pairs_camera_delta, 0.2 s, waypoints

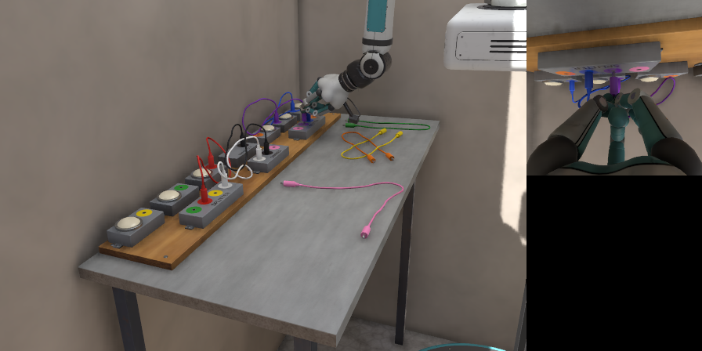R 124 -194 1460, -68 39 62, -73 -51 -47, 18, tips 0 21 115, -4 5 131, 6 5 144, 15 -15 89, -8 -4 144. Base. Camera 473, -5 -92 -38

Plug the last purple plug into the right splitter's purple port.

position x=+1 y=+6 z=+2 rotation rx=-0.1 ry=+0.1 rz=-0.1 grip=+3 thumb thumb_x=+0 thumb_y=+5 thumb_z=-7 index index_x=-10 index_y=+0 index_z=-10 middle middle_x=-13 middle_y=-10 middle_z=-11 ring ring_x=-3 ring_y=-1 ring_z=+4 little little_x=+15 little_y=+7 little_z=-11 | base forward=+0 left=+0 turn_left=+0.0
